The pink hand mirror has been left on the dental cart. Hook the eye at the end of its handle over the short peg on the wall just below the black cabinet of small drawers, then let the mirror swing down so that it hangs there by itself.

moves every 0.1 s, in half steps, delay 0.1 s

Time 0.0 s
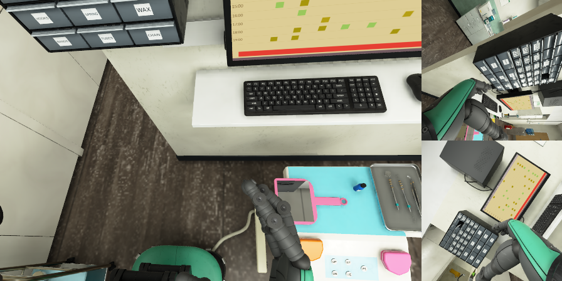C565 R498564256422484561562495578096t515488623i521606624m504606625r487607622l472604602e534658205 L378566314599487500494461408096t515512623i521394624m504394625r487393622l472396602e318645267

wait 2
Ri501500500r500489501l500498501
Ri502500500m501500500r500458494l502476507
Rm502500500r502437467l506446496
Rm502500500r503452448l507440467
Ri501500500l505464455
Rl501491466
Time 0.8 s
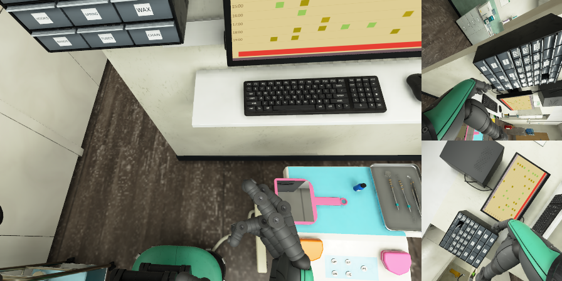C565 R498564256422484561562495578096t515488623i523605624m506606625r490540574l479537575e534658205 L378566314599487500494461408096t515512623i521394624m504394625r487393622l472396602e318645267

Rl500501485
Rr500500498l500501496
R500506503r500500496l500501498 L500506503
R501522506r500500498e499520517 L501524506e501524506
R499540507r500500498e500538531 L499544507e501544511
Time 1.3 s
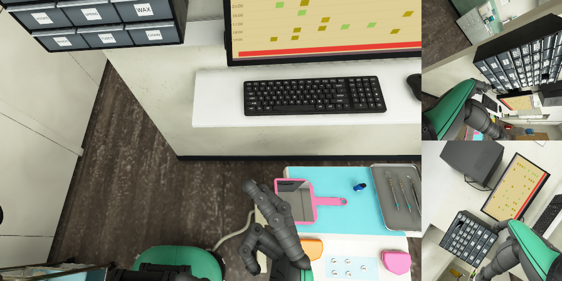C565 R498565256422484561562495578096t515488623i524605624m506606625r490540568l478539560e534659206 L378568314599487499494461408096t515512623i521394624m504394625r487393622l472396602e318646268

R499554507497500500500e499550536 L501558508497500500500e500558516
R501552506e500548531 L499550504e499552514
R501546498r500500499e500546528 L500544497e497550513
R499536492e503538525 L499534492e497542516
R499518489503500500500e507520516 L500516487503500500500e499524517
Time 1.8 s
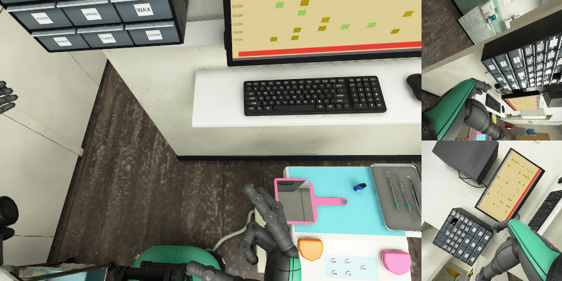C565 R498578257422485561562496578096t515488623i524605624m506606625r490540566l478539560e533671214 L378580316599487500494460409096t515512623i521394624m504394625r487393622l472396602e318660271

R499504492e506506508 L499502492
L499494494
R498496496
hold
hold
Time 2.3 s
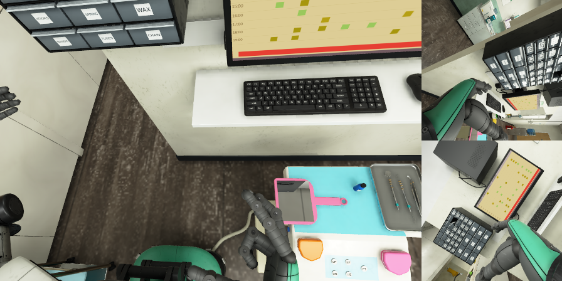C565 R498578255423484561562495578096t515488623i524605624m506606625r490540566l478539560e534672215 L378581314599486500494461408096t515512623i521394624m504394625r487393622l472396602e318661273

hold
Re500504490
Re501504480
R500498500t500502501i500495501m500498500
R496492515498496499500t500507501i500489501m500492500 L498502499
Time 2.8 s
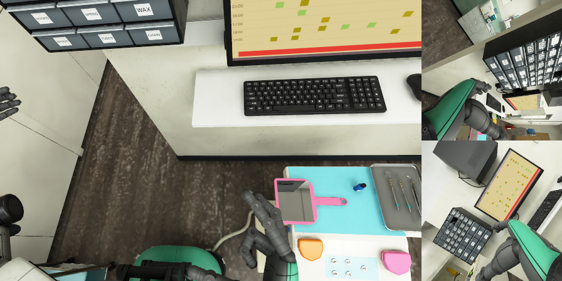C565 R498579256422484561562495578096t515488623i524605624m506606625r490540566l478539560e534672212 L378581314599486500494461408096t515512623i521394624m504394625r487393622l472396602e318661272

R489484535495490496500t500511501i500487501m500488500 L496506505
R485476563493484496500t500512501i500495500m500488500 L494510508500502497500
R483472584493482499500t500505500i500497500m500495500 L492514509498502496500
R485476607495482506500i500501500m501500500 L492516509498502496500
R489486620498482512500t500510501i500494500m500496500r500500499l501500499 L491518511498502496500
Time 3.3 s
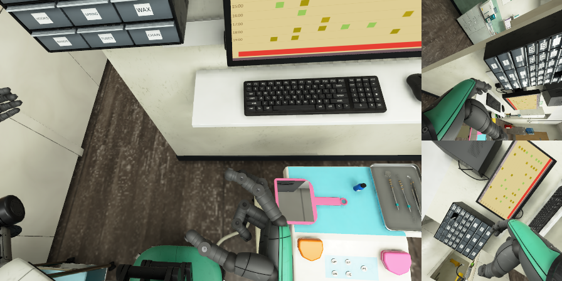C565 R494574269416488553553498585077t515501624i524592626m506593625r490540566l478539560e536663209 L377583315599485499493460408096t515512623i521394624m504394625r487393622l472396602e318664272

R498502628503486518500t500502500i500499500m500498500r500501500l501500500 L490518512498502496500
R506518629508488525500t500508500i500497500m500496500r500500499l500500499 L491520514498502496500
R512538624512490530500t500497499i500501500m500501500r500500501l500499500 L491520514498502496500
R516556616515494533500m500501500 L493518512498502496500
R520576605518498538500m500501500e495544506 L491518511498500496500
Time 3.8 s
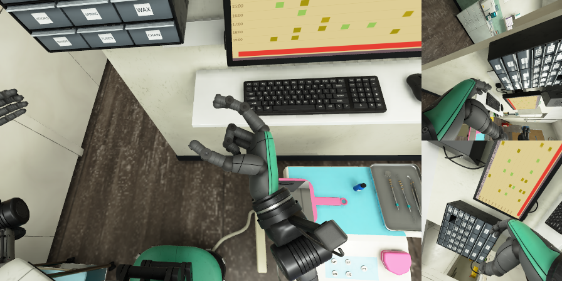C565 R494577301414470541542503591070t515506624i524590626m506590625r490540566l479539559e536662210 L374588318598481497490460409096t515512623i521394624m504394625r487393622l472396602e317669271

R520592592519500544500 L491518511498500496500
R522608575520502548500 L491520511498502496500
R521616556521504551500 L491518511498502496500
R521626538520510555500l500501500e482564488 L490520512498502496500
R520628519517514558500e481556476 L491518511498500496500
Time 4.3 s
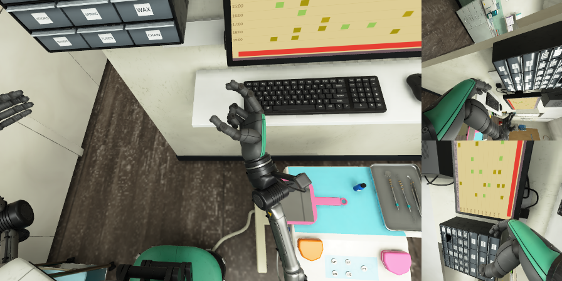C565 R500605321438429533543505590073t515503624i524590626m506591625r490540567l479539560e532680211 L372593322597477497487458410096t515512623i521394624m504394625r487393622l472396602e317674270

R520630501513520557500 L490518510498500496500
R520626488511522559500 L491518508498500496500
R518626481506526559500 L491520511498502496500
R516624477500528560500 L491520511499502494500
R514620470496530559500 L491520511498502493500
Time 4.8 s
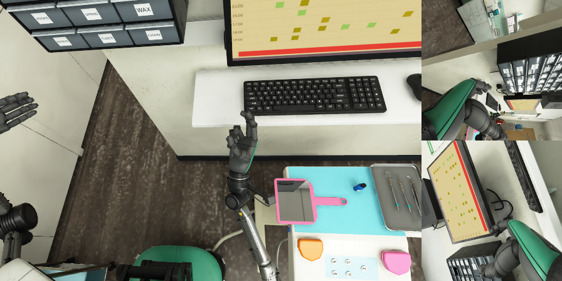C565 R506633319482408535553521582073t515503624i524590626m506591625r490540567l479539560e521701207 L370598324596474496485458411096t515512623i521394624m504394625r487393622l472396602e318679268

R512618466492530558500 L490518510
R512616463486530555500 L491518511498500496500
R510614462481530554500 L491520511498500496500
R508612462477530553500 L492522509497500495500
R505612463474530554500 L491520508498500496500
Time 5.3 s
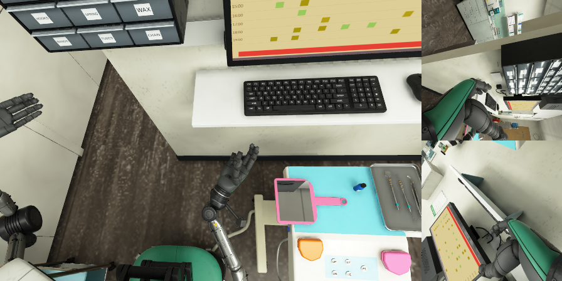C565 R512664310537418544554557562073t515503624i524590626m506591625r490540567l479539560e502717201 L367603327595469496482457411096t515512623i521394624m504394625r487393622l472396602e318683266

R506610461471530551500 L491518508499500494500
R507608459469528550500 L491518511499500494500
R510606456467526550500 L491520511498500496500
R514604452465526549500 L492520509498500496500
R520596447468526546500 L491520508498500496500
